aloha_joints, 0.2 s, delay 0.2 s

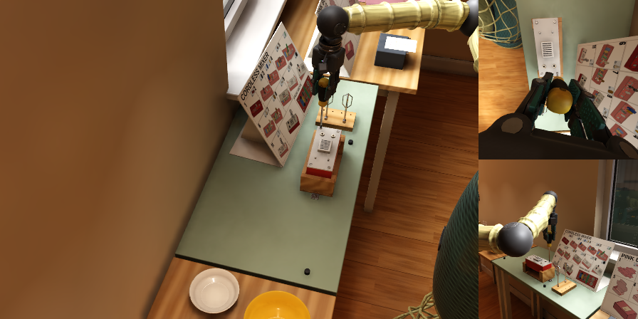R joints 106 70 89 114 -77 -98 -33, 631 -375 275, 1 5 -100, 98 -19 0, 31. Torso joints 626. Base. Camera 286 888 1393, 31 -60 -74, -91 -42 -4
[1.856, 1.220, 1.546, 1.998, -1.346, -1.709, -0.580, 0.27, 0.626, 0.000, 0.000, 0.000]

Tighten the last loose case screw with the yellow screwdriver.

[1.889, 1.224, 1.505, 2.023, -1.386, -1.685, 0.253, 0.19, 0.627, 0.000, 0.000, 0.000]
